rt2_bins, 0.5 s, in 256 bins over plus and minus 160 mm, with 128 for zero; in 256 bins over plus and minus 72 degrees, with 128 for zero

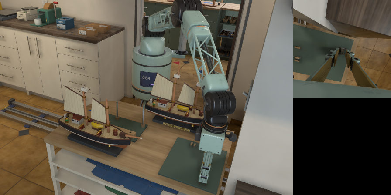R 999 360 849, -1 0 -100, 99 -14 -1, 30. Base. Camera 1814 217 1635, -87 -12 -49, -16 99 4

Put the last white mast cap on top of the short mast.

0 129 128 120 128 128 128 211 128 128 128
